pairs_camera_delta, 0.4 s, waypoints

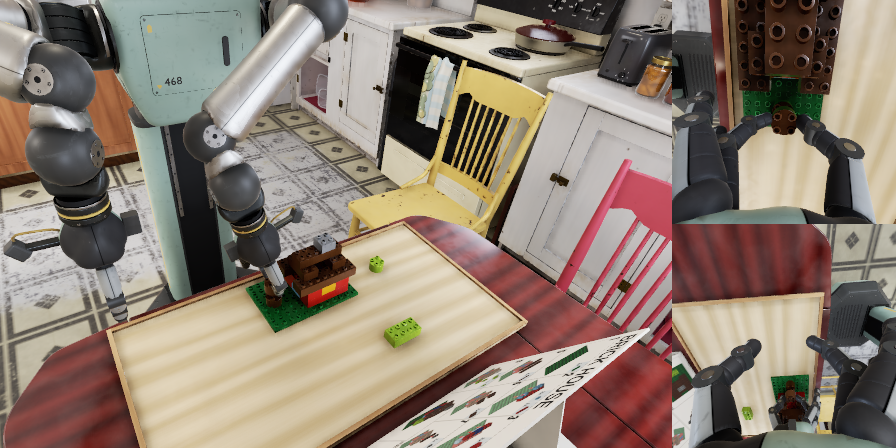R -326 105 632, -7 80 59, -55 -53 65, 52, tips 0 -36 144, 23 102 129, 0 34 146, -23 102 129. L -119 108 811, 14 71 69, 54 53 -66, 25, tips 0 22 144, 23 -83 143, 0 -20 146, -23 -78 145. Base. Camera 1411, 7 -80 -60

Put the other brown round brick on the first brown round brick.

R: position x=+0 y=+0 z=+0 grip=+1 thumb thumb_x=+0 thumb_y=-1 thumb_z=+0 index index_x=+0 index_y=+0 index_z=+0 middle middle_x=+0 middle_y=+0 middle_z=+0 ring ring_x=+0 ring_y=+0 ring_z=+0 | L: position x=+0 y=+3 z=+2 rotation rx=-0.1 ry=+0.0 rz=+0.0 grip=-15 thumb thumb_x=+0 thumb_y=-24 thumb_z=-10 index index_x=+0 index_y=+0 index_z=+0 middle middle_x=+0 middle_y=+34 middle_z=-17 ring ring_x=+0 ring_y=+0 ring_z=+0 | base forward=+0 left=+0 turn_left=+0.0
